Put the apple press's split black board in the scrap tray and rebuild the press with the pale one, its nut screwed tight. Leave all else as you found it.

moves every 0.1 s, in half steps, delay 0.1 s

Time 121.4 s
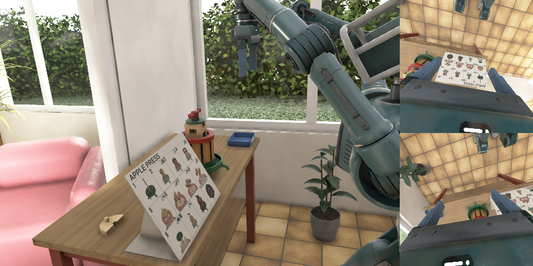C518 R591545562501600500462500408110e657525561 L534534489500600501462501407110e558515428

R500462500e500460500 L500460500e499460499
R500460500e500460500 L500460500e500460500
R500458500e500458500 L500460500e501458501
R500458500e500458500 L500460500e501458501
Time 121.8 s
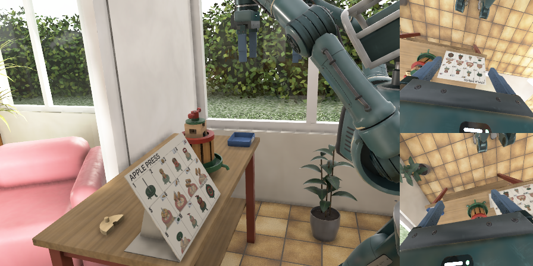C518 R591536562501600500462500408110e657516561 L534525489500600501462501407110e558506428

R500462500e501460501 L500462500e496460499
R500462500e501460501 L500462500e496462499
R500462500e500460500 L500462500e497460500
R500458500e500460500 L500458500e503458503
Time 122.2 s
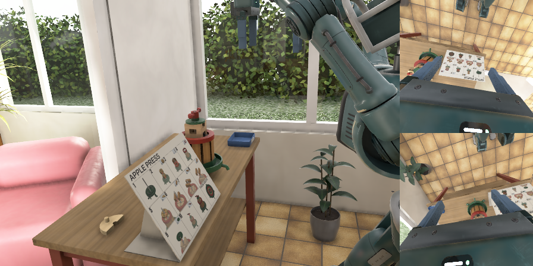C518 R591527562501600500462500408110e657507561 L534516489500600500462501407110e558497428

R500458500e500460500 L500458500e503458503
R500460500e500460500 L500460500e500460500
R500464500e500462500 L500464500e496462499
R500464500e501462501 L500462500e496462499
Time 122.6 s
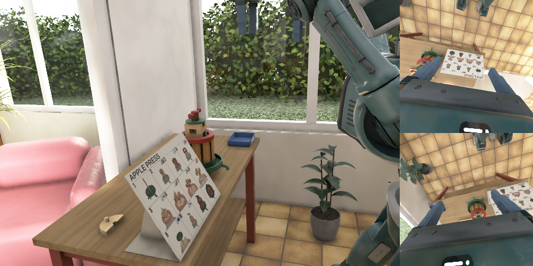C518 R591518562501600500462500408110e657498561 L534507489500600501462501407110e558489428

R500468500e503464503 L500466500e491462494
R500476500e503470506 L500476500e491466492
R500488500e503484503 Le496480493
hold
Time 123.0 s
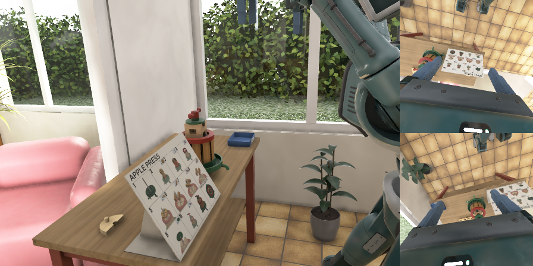C518 R591513562501600500462500408110e657492562 L534502489500600501462501407110e557482426

L500498500
hold
hold
hold
hold
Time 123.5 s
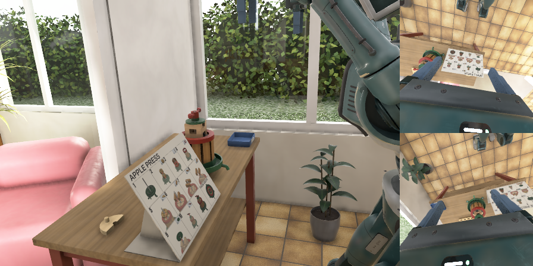C518 R591513562501600500462500408110e657492562 L534502489500600501462501407110e557482426

R504502504500504500500
R510504513499510501500
R517508520497516503500
R523512525497522503500e526516505
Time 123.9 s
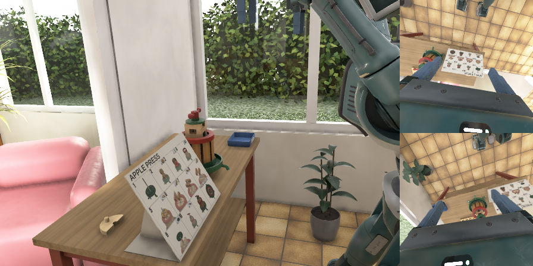C518 R593514564500600499455499411110e659494563 L534502489500600501462501407110e557482426

R527516529497526503500e531520505
R530522532496530504500e534528508
R532528536493534504500e537536511
R533536538490536504500e536542512
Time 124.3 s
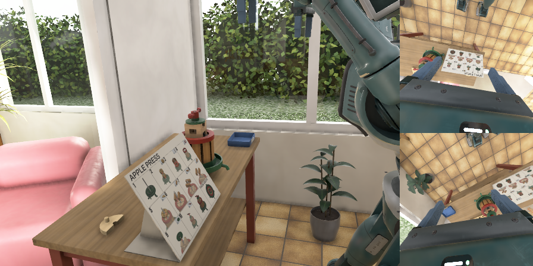C518 R600519571496600495436494423110e667501565 L534502489500600501462501407110e557482426

R532544536489538503500e536548515
R529550533489540503500e531554516
R523558528487540502500e527560518 L500500500
R515564522484538502500e520564519
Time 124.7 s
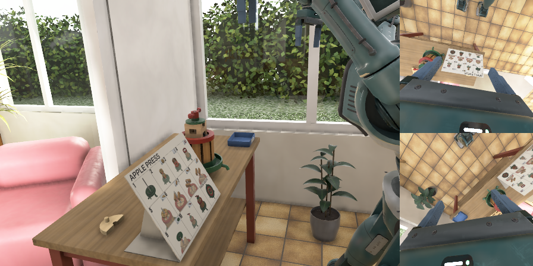C518 R606530578491599488417486446110e674513568 L534502489500600501462501407110e557482426

R505568515484536499500e510566521
R494570509484532496500e500568523
R483570500483530495500e488566524
R473566491486526495500e479564524
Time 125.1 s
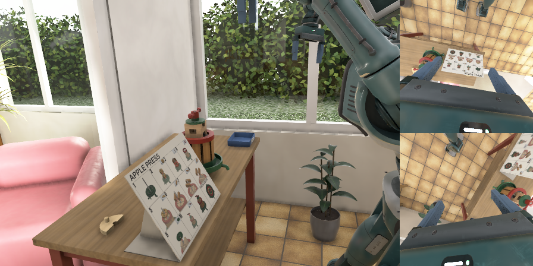C518 R604546580488597478406482471110e675528573 L534502489500600501462501407110e557482426

R463562481489522492500e471562525
R453556474491520492500e459552525
R447550468494516492500e451546522
R446540464497514492500e447538521
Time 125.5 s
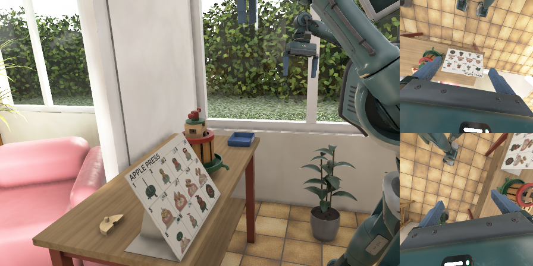C518 R595558575491596474402487487110e666540579 L534502489500600501462501407110e557482427

R446532458501512490500e441526518 Le497494494
R446526456506510491500e441512515 Le499500499
R446518456508510491500e438506512 Le500504503
R451514458511508491500e439498511 Le500504503
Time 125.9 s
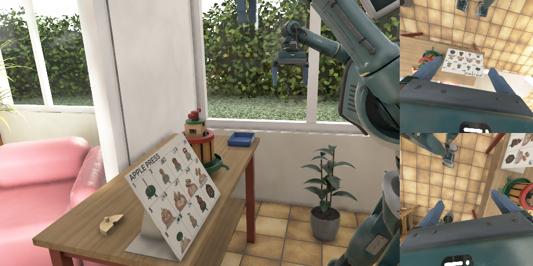C518 R583564565496597478400494495110e653544582 L534502489500600501462501407110e557482426

R458508463514506494500e445492508
R464504465514506497500e452486504 Le497498497
R470502468514506497500e458482501 Le499502499
R474500472514506497500e462480499
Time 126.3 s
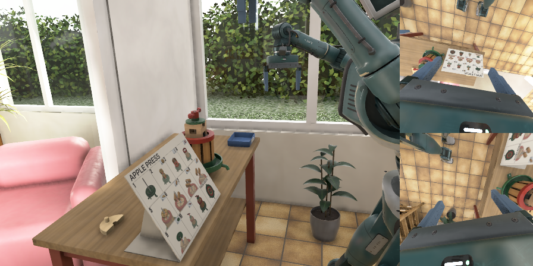C518 R574565557499599489400499499110e641541583 L534502489500600501462501407110e556482426

R478500479513506498500e467484499
R483498483511504500500e476486499
R488498486508504500500e480484498
R493498490506502500500e486486497
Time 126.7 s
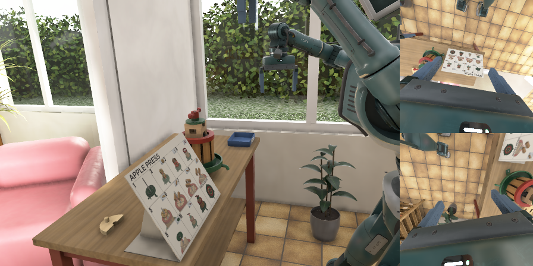C518 R571565553500600498400500503110e635537583 L534502489500600501462501407110e556482427

R494500494504502499500
hold
hold
hold
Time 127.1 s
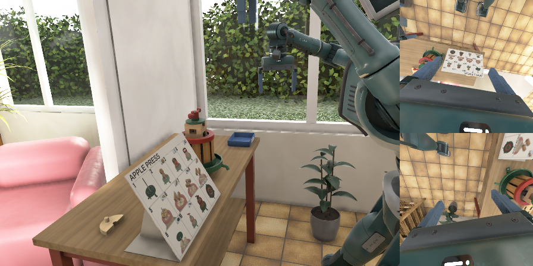C518 R570565553501600500400500504110e634536583 L534502489500600501462501407110e556482426

B503499498
B510495492
R499500501 B519490485
B527485478
B535481472
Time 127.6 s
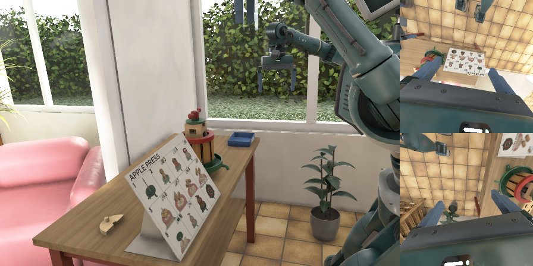C518 R569565559500600500400500507110e634536589 L531502497500600501459501409110e550482436

B542477466
B548474462
B552471458
B555469455
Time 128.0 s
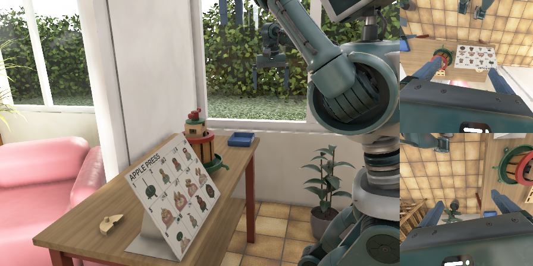C518 R568565582500600500402500518110e636536606 L523502525500600501450501414110e535482464

B557467453
B558467452
B558467453
B556469454
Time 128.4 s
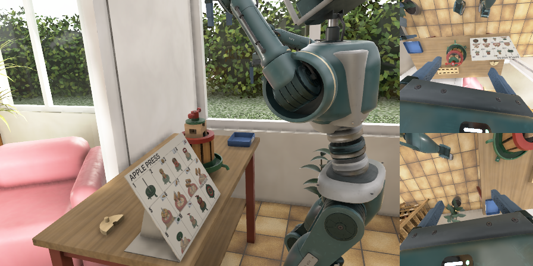C518 R571565614500600500405500532110e641536627 L518502563500600500438501422110e521482501

B553470456
B548473460
B543476465
B537480470
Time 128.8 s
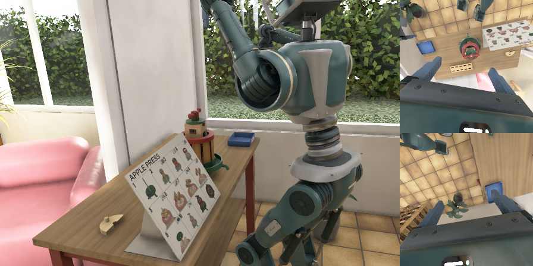C518 R577565641500600500410500544110e649536644 L518502598500600500428500430110e513482534

B530484476
B522489482
B513493489
hold
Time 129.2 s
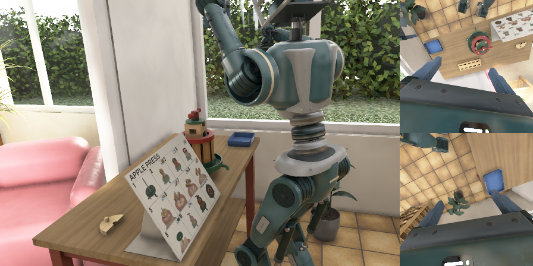C518 R582565655500600500413501550110e652536652 L520502616500600500424500436110e511482550

hold
hold
hold
hold
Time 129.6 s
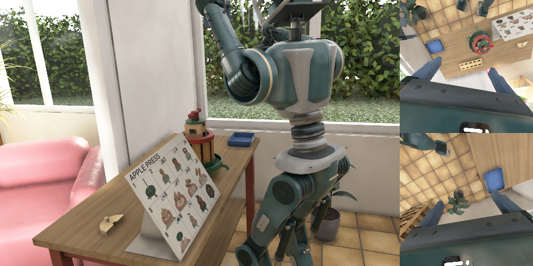C518 R582565655500600500414500550110e653536651 L520502615501600501423501436110e511482549

hold
hold
R499500499500500500460 L499502499500500500460
R490508499500504500460 L497514497500500500460
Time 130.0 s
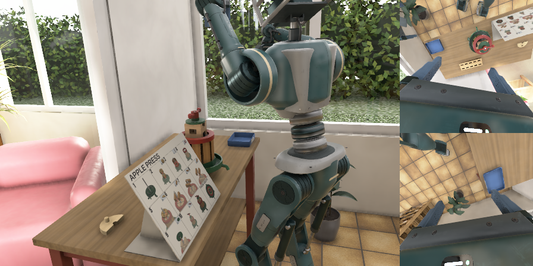C518 R582565655500600500414500550110e652536652 L520502616500600500423501436110e511482549

R477518495500508500460 L493532493500500500460
R456532491500514500460 L486556489500500500460
R439544488500522500460 L479580485500500500460
R429552487500526500468 L476592482500500500460e441508460
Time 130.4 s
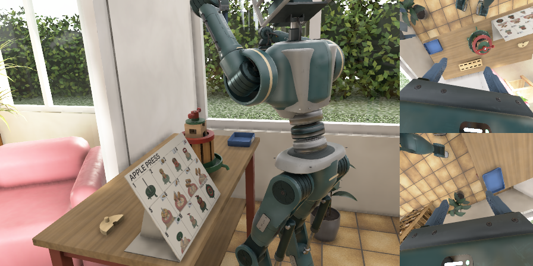C518 R575570653500600500418500557078e645538654 L518511614500600500423500436077e501483544

R426556484500526500500 L477596481500500500460e448512464
R429554484500524500500 L478596479500500500460e450518471
R435548487500522503500 L476596479500500500460e453522477
R450536491500518503500 L474596481500500500460e459522479
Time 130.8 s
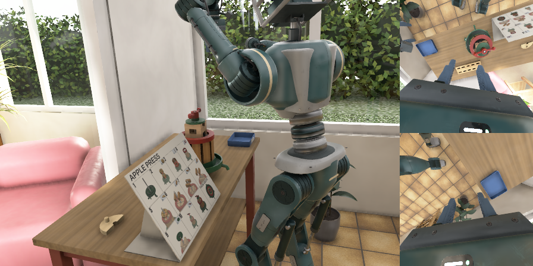C518 R559582650501600500431501572050e632541658 L513533609500600500423500436041e490486537

R470522493500512500500 L477596481500500500463e462524482
R487510496 L478596479e463526486
L477596481e466528489
R500500500 L477596481e469528492
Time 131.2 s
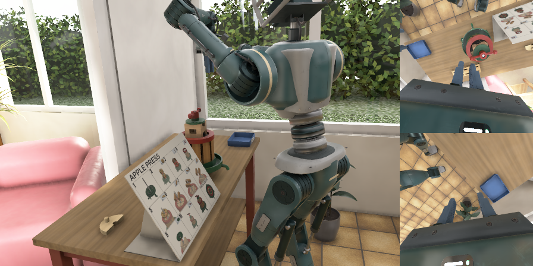C518 R553586649500600500436500577050e628542658 L508554605500600500423500436005e482492534

L477596481e470530496
L477592481e472530498
L478586482e476528499
L484564488e483522500
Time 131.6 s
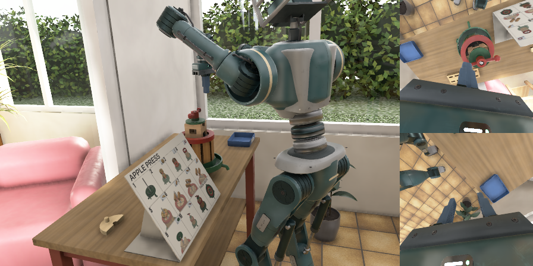C518 R553586649500600500436500577050e628542658 L503575601500600500423500436000e476498533

L491540492e490514502
L496518496e496506499
Le499502499
hold
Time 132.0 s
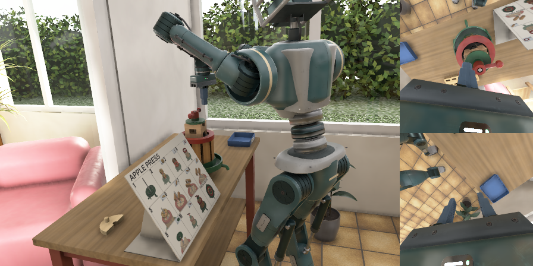C518 R553586649500600500436500577050e628542658 L501583599500600500423500436000e475501534

hold
L501516499
L500534497
L500542497
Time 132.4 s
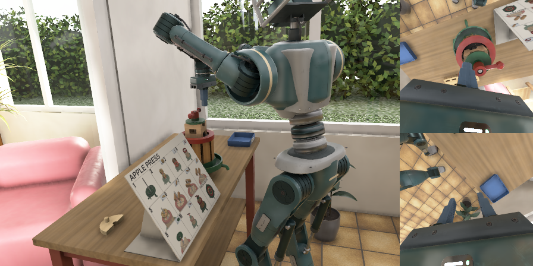C518 R554586649500600500436500577050e628542658 L501587599500600500423500436000e474502535

L500538500
L492528514500498500500
L479514533500494500500e505512524
L458504540500490500500e503512520
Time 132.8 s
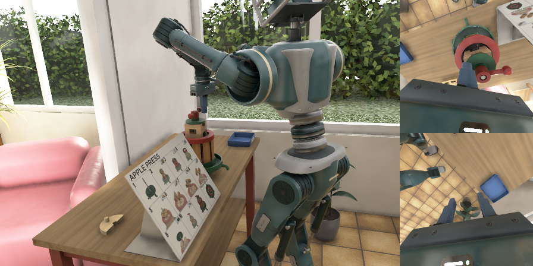C518 R553586649500600500436500577050e628542658 L499593602500600500425500434000e474505539

L438500535500490500500
L424498510500490500500e473530482
L422498480500488500500e465528458
L438500452500488500500e465518438
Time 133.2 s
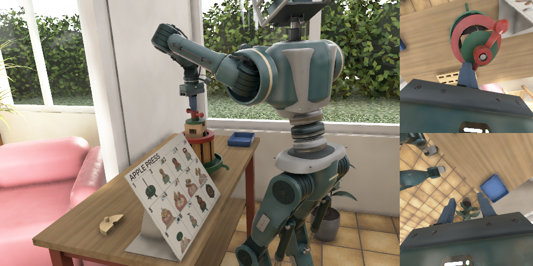C518 R553586649500600500436500577050e628542658 L484593604501600500431500428000e469511535

L461500431501488501500e466516426
L496500424501488501500e476506427
L527500426500488500500
L554498444499488501500
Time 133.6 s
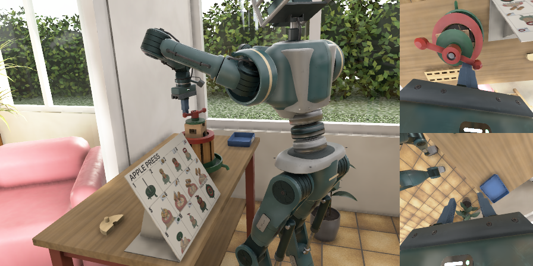C518 R553586649500600500436500577050e628542658 L482593589500600501438501422000e464512520

L573498468497488500500
L578498503499488499500
L571498533500488500500
L551500560500488500500e530486576
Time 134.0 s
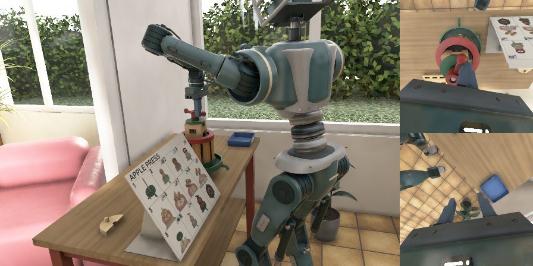C518 R553586649500600500436500577050e628542658 L498592588500600500445500416000e467509525

L527498576499488499500
L491498578501488499500
L459498569501490499500
L436500544501490499500
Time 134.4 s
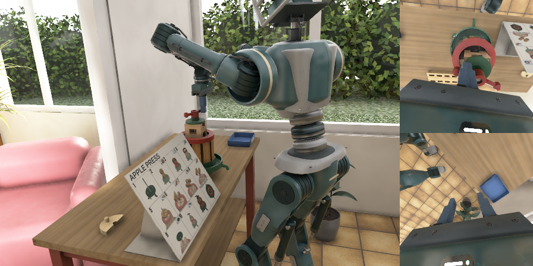C518 R553586649500600500436500577050e628542658 L497592604500600500453500412000e471510538

L422500517500488500500
L423498481501488501500e482502464
L436500452501488501500
L463500431501488501500
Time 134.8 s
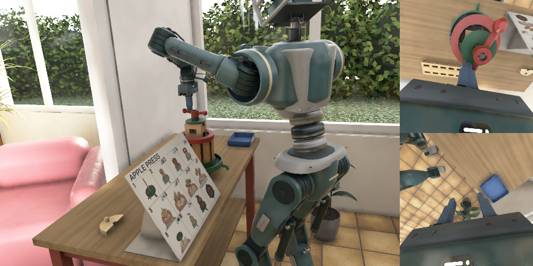C518 R554586649500600500436500577050e628542658 L482592601500600500461500408000e467512531

L490500421500488500500e478504425
L524498429500488500500e482508435
L551498441499488501500
L572498469499488501500
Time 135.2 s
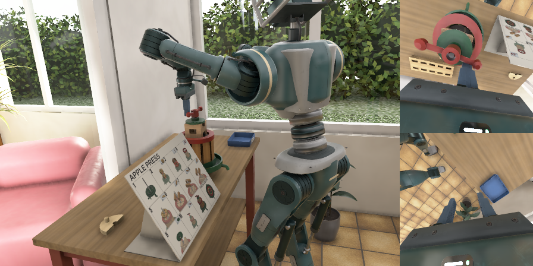C518 R553586649500600500436500577050e628542658 L485591586500600501470501405000e463512518

L579500499499488499500
L571500533499488499500
L555498558499488499500
L524498576500488500500
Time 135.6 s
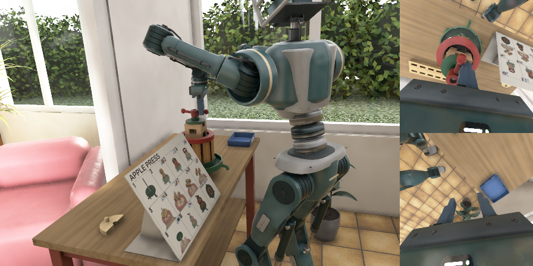C518 R553586649500600500436500577050e628542658 L500591591500600500479500402000e467509529

L496498579501490499500e522502560
L460498567501490499500
L437498548500488500500
L424500515500488500500
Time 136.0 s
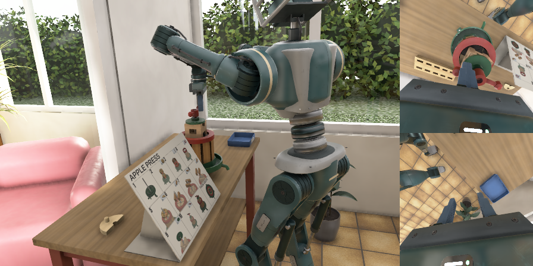C518 R554586649500600500436500577050e628542658 L493591606500600499488500401000e470512538

L422500486501488501500
L436500454501488501500
L458498431500488500500
L492498422500488500500e485488427
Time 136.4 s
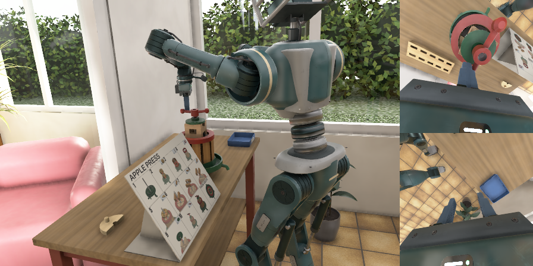C518 R553586649500600500436500577050e628542658 L480591598500600500497500400000e465513527

L521500423500488500500e493484438
L551500441500488500500
L572498466499488501500
L578498500499488501500
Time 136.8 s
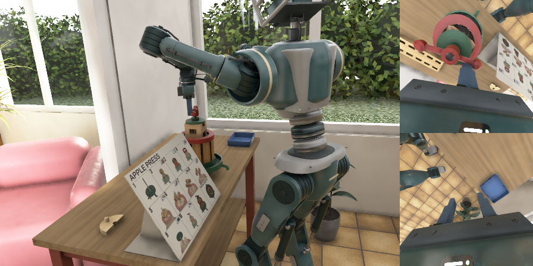C518 R553586649500600500436500577050e628542658 L489590585500600501507501400000e465510518

L574500524499490499500
L546500522499494499500
L514500508
hold
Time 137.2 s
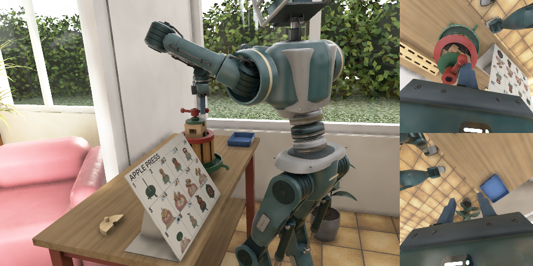C518 R553586649500600500436500577050e628542658 L499590588499600500512500401000e467507526

hold
L509498537501496499500e513494532
L512498571501490499500
L493498582500488500500
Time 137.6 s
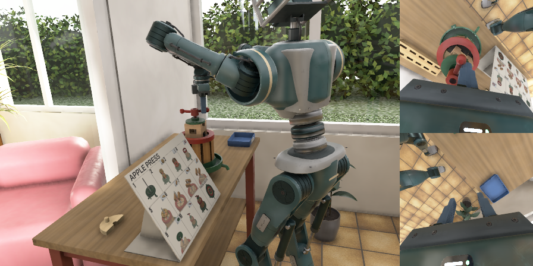C518 R553586649500600500436500577050e628542658 L501590595500600500515500401000e470507533

L466498570500488500500
L439498546500488500500
L423498520501488501500
L422500486503488500500
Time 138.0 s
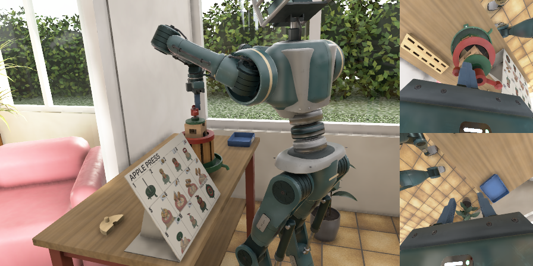C518 R553586649500600500436500577050e628542658 L489590606500600499525499403000e470511537

L433500457501488501500e478500442
L459500433500488500500e480492431
L490498421500488500500e479500424
L521498423499488501500e481508434
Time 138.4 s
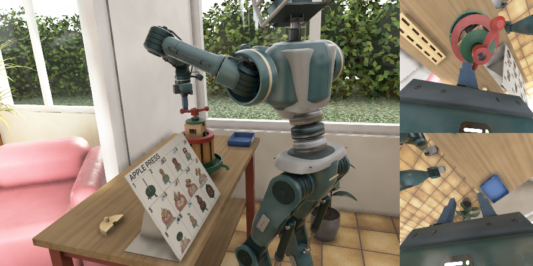C518 R553586649500600500436500577050e628542658 L480590593501600501534500406000e465511523

L548500438499488501500
L570500468500488500500
L579500496500488500500
L571498527499490499500
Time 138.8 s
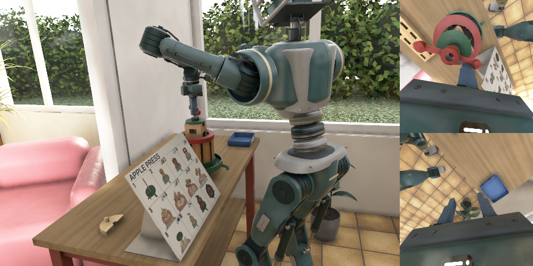C518 R553586649500600500436500577050e628542658 L493590585500600501542501409000e465510520

L557498550499490499500
L535500553500490500500
L515496542500494500500e518494539
L505482521e510492515
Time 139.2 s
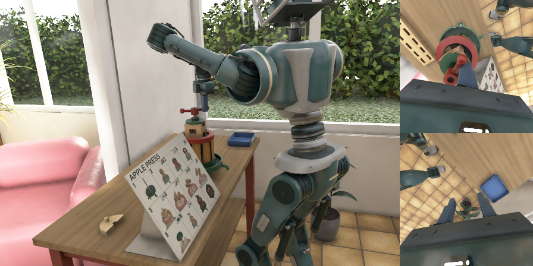C518 R553586649500600500436500577050e628542658 L501589595500600500548500412000e469508532

L502466507501500499540e504486493
L489456500501500499540e501484482
L475456498500500500540
L453474497500500500540
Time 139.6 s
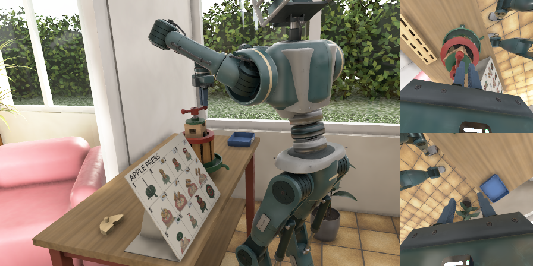C518 R553586649500600500436500577050e628542658 L499581596500600500548500412018e470505530

L442500497500500500532
L456528496
L480546498
L494546500
